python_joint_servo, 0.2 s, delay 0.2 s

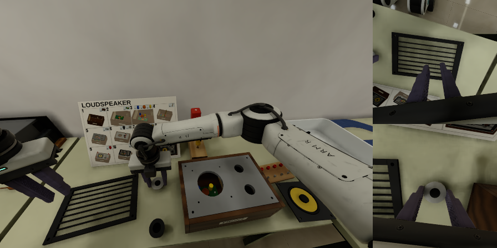R joints 83 4 -98 86 -96 81 87, 410 53 808, -1 1 -100, -7 -100 0, 50. L joints 113 70 -104 124 -80 92 -108, 360 299 951, 0 0 -100, -33 95 0, 24. Torso joints 330. Base. Camera 154 -16 1309, 76 -15 -63, -19 -98 0
right.servo_j([1.447, 0.063, -1.706, 1.501, -1.678, 1.416, 1.526])
right.gripper.move(0.050)
left.servo_j([1.969, 1.229, -1.820, 2.170, -1.390, 1.604, -1.883])
left.gripper.move(0.024)
torso.move(0.330)
base.move(0.000, 0.000, 0.000)

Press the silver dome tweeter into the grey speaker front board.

right.servo_j([1.524, 0.075, -1.668, 1.535, -1.607, 1.464, 1.536])
right.gripper.move(0.040)
left.servo_j([1.969, 1.229, -1.820, 2.171, -1.391, 1.604, -1.882])
